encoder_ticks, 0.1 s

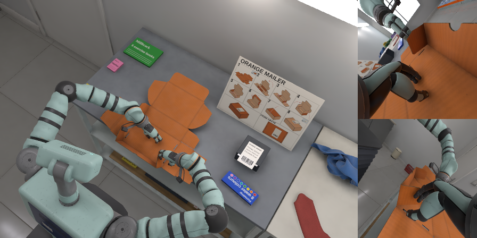R joints 108 76 -109 113 -33 35 94, 462 -129 881, -1 24 -97, 5 97 24, 31, tips 12 18 104, 18 62 105, 3 60 105. L joints 111 44 -109 92 -55 29 128, 531 -1 836, 6 -1 -100, -7 100 -1, 30, tips 13 -18 105, 18 -61 106, 3 -60 105. Torso joints 164. Base. Camera 16 -489 2300, 40 27 -87, 57 -82 1
3274,2913,811,3331,1677,2447,3115,31,12,18,104,18,62,105,3,60,105,3316,2552,807,3094,1419,2384,3503,30,13,-18,105,18,-61,106,3,-60,105,164,0,0,2048

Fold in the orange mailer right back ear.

3164,3003,895,3355,1732,2458,2962,31,12,18,104,18,61,105,3,60,105,3309,2547,798,3091,1414,2381,3502,32,16,-12,105,18,-53,104,3,-60,105,163,0,0,2048
